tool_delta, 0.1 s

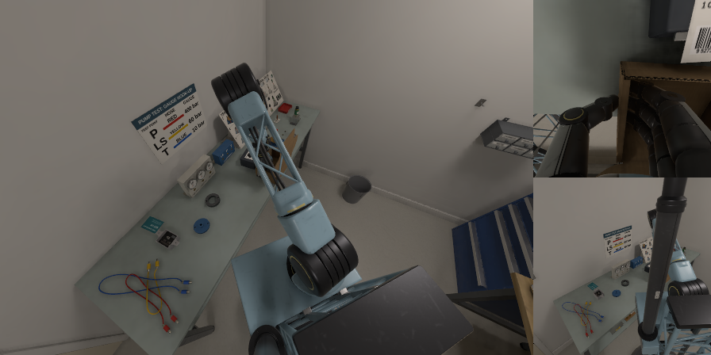R -16 924 726, 5 100 -1, 46 -1 89, 3, tips 0 -15 175, 30 12 178, 0 11 178, -30 11 177. Base. Camera 988, 0 80 60, 100 0 0

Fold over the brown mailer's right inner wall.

R500500500500500500497t500502499i500499500m500499500r500498500 B500500500
